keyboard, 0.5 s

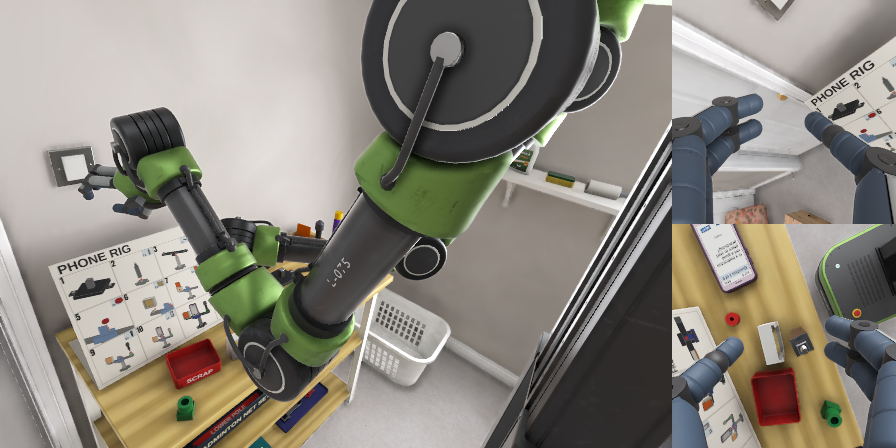R -118 566 658, 28 94 20, 56 1 -83, 66, tips 0 -42 145, 12 41 147, -12 41 147. L -383 316 590, -81 47 36, 57 76 31, 34, tips 0 26 145, 12 -25 146, -12 -25 146. Base. Camera 776, 6 47 88, 99 -13 0

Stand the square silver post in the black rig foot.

R> a3 f16 s16 q11 L> x1
